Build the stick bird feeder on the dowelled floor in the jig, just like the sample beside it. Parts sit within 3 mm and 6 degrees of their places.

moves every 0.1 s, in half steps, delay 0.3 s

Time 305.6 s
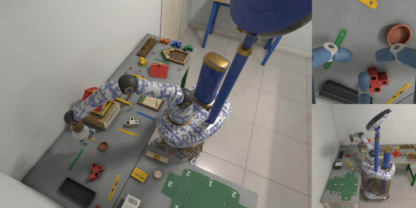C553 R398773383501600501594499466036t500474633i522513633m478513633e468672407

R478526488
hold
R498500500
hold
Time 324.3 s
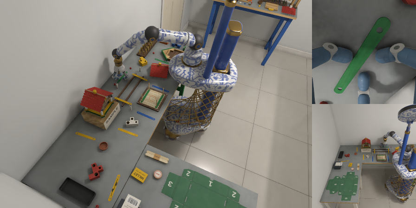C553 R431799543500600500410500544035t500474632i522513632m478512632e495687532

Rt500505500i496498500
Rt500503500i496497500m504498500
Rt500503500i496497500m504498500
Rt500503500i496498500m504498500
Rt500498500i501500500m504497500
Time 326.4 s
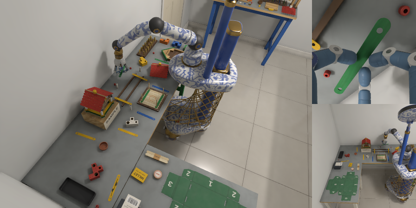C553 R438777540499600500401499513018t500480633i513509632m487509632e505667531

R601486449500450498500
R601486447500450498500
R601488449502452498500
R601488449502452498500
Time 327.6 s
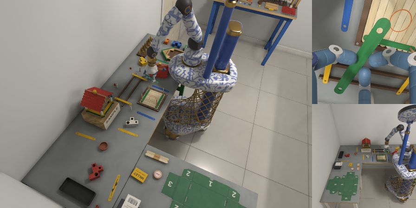C553 R500767507499600500443499418018t500480633i513509632m487509632e542637528

R512514494
hold
hold
hold
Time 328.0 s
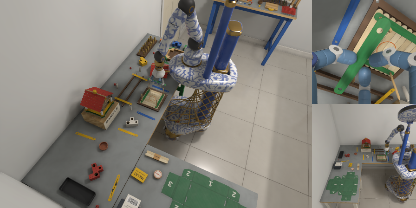C553 R508771503500600500458500409018t500480633i513509632m487509632e543638526

hold
R496504488
R490508476
R490508474
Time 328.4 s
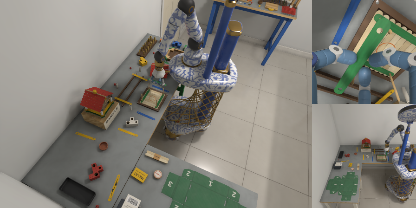C553 R508771503500600500457500409018t500480633i513509632m487509632e543638526

R494508482
R498510492498498500500e494506486
R498512498
R500512500
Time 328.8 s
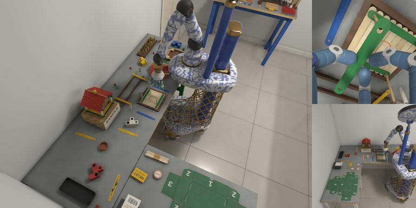C553 R506772498500600500457500410018t500480633i513509632m487509632e540640523

R500514500
R500520500
R500530500
R500538500
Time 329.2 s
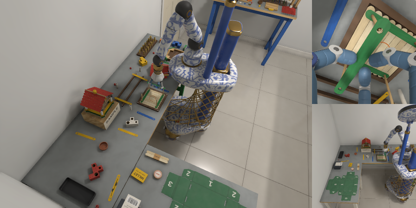C553 R506775498500600499458499409018t500480633i513509632m487509632e539641521

R500546502
R500548500
R500548500
R500544500
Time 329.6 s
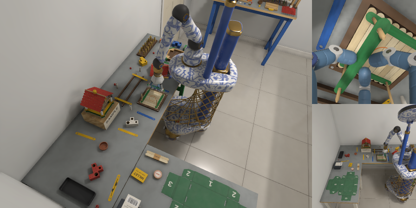C553 R506783498500600499458500409018t500480633i513509632m487509632e533646517

R500538500
R500530500500502500500
R500524500
R500512500
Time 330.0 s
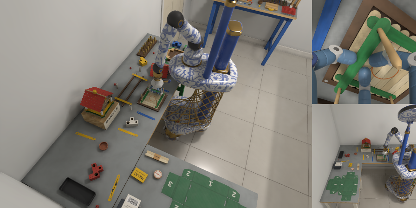C553 R506793498500600499458500409018t500480633i513509632m487509632e527653513

hold
hold
Rt500502499i499498499m501498499
R500498502t500501500i500499500m500499500
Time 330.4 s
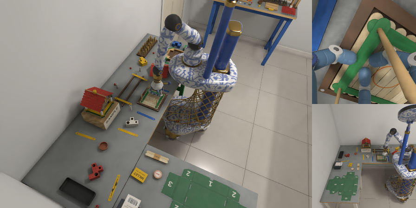C553 R506796498500600499458500409018t500480633i513509632m487509632e525655512

Rt500499500i501500500m499500500
R500492500t500498500i501501500m499501500
R500470500t500498500i502502500m498501500
R500444500t500495499i507504500m493504500
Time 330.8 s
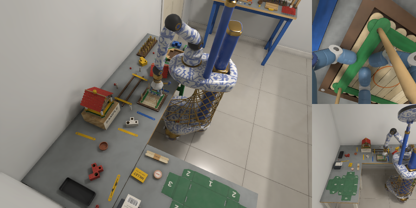C553 R506796498500600499458500409018t500480633i513509632m487509632e525655512

R500416500t500495500i508504501m492504501
R500402506t500497500m493503501
R494414530t500499500i504501501
R487438560
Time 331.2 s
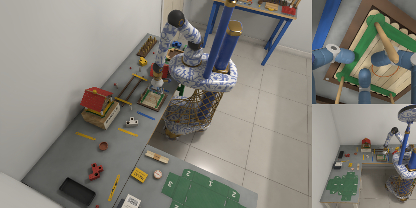C553 R506787498500600499457499409027t500476633i517511632m483511632e529650514

R479468586
R477492600
R476504606
R476506608
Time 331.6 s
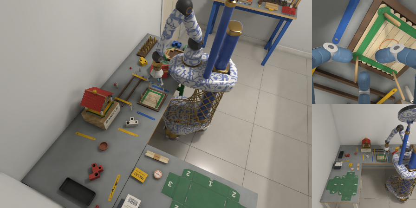C553 R504771506500600499458499409036t500474633i522513633m478513633e540639526

R476506608
R476506608
R476506608502500502500
R478504608e485506542
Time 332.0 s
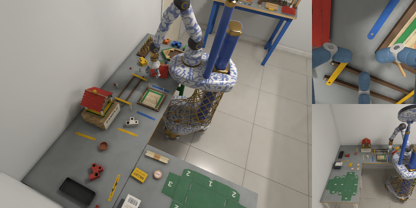C553 R499772529501600499458499409036t500474633i522513633m478513633e537637538

R482504608e487508542
R486504608
R494506610
R506506608
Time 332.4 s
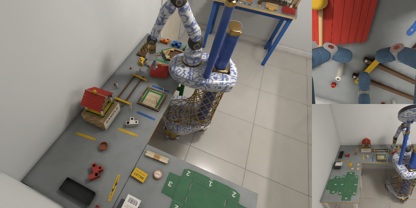C553 R495773552500600499458499409036t500474633i522513633m478513633e534638549

R523504606
R541504601
R559504589
R571508579
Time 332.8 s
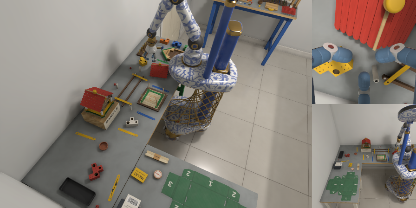C553 R495774575500600499458499409036t500474633i522513633m478513633e532640560

R575520571
R569534561502502500500
R547546539
R522548516
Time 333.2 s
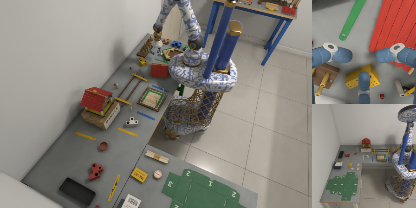C553 R510776596500600499458499409036t500474633i522513633m478513633e538640575

R506532504
hold
hold
hold
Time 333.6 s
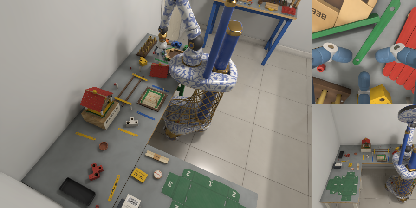C553 R517785601500600499457499410036t500474633i522513633m478513633e536645584

R482514500
R466528498
R456540499
R456542499
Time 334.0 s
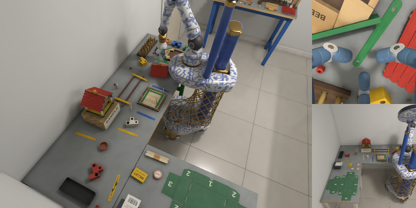C553 R517786601500600500457500410036t500474633i522513633m478513633e535645583

R470542498
R486536500
R496528500
R500518500
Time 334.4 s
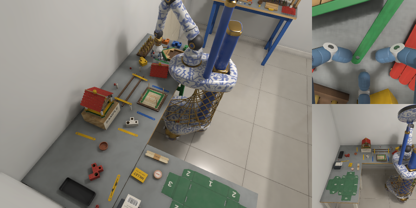C553 R508794601500600500457500410036t500474633i522513633m478513633e526652586

R502508500
hold
Rm499500500
hold
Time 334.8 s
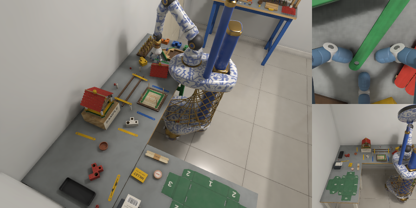C553 R507799601500600500457500410036t500474632i522513632m478513632e522657588

R500504500t500504500i498499500m502498500
Rt500505501i496497501m504498501
hold
Rt500503501i496498501m504498501
Rt500503500i496498500m504497500
Ri496498500m504497500
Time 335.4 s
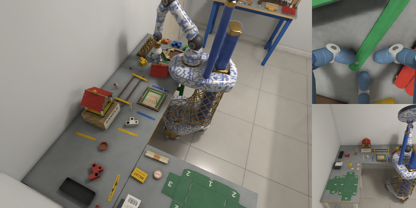C553 R507799601500600500457500410029t500478632i520511632m480512632e522657588

Rt500503500i496498500m504497500
Rt500498500i501500500m501499500
Rt500500499i499498499m502498499
Rt500502499i497497498m503498498
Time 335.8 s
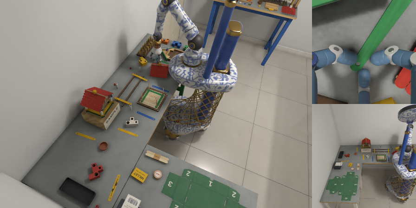C553 R507799601500600500457500410021t500481632i515510632m484510632e522657588

hold
R502496500i497498499
R500486500
R500464500
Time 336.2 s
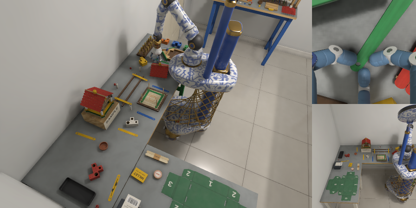C553 R507799601500600500457500410019t500481631i514509631m486509631e522658588

R502444500t500503499m502498499
R502420500
R500402496i498498499e555434441
R494400476
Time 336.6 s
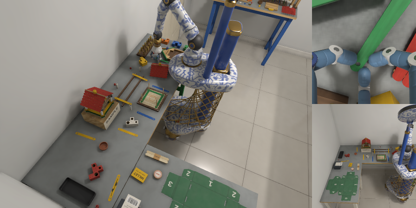C553 R507794601500600500457500410018t500481632i513508631m487508631e524655587

R485414450
R479444424
R475472404
R471490396
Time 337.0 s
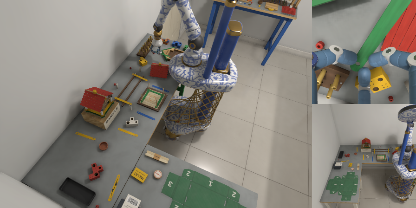C553 R505773596499600500457500410018t500481633i513508632m487508631e538639571

R473496394
R473496394
R473496394
R473496394
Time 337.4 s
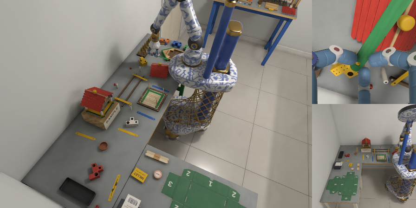C553 R500769577500600500457500410018t500481633i513508632m487508631e539636562

R476498392
R480498392
R482496392
R486496392498498500500
